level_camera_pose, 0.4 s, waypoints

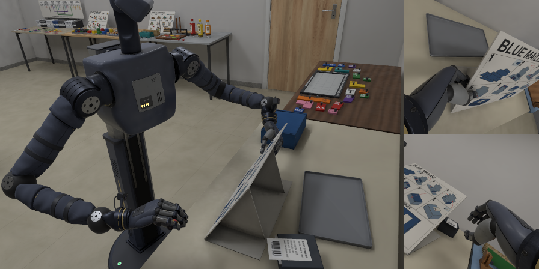R -102 633 648, 83 56 -5, 56 -83 -3, 25, tips 15 27 124, 21 67 126, 4 67 125, -12 67 121, -28 70 110. L 207 666 1043, -64 43 -63, -75 -50 43, 0, tips 15 -40 124, 21 -52 125, 4 -53 125, -12 -53 121, -28 -51 109. Base. Camera 1543, -3 48 88, 100 6 0
R475658412583556495556417497025t500500500i500500500m500500500r500500500l500500500 L552667511436543437425450543000t500500500i500500500m500500500r500500500l500500500 B500500500

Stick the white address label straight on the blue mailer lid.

R475658412583556496556417497025t500501501 L559667524436544438424451543000t502481492i499510496m500503498r500502500l501502499
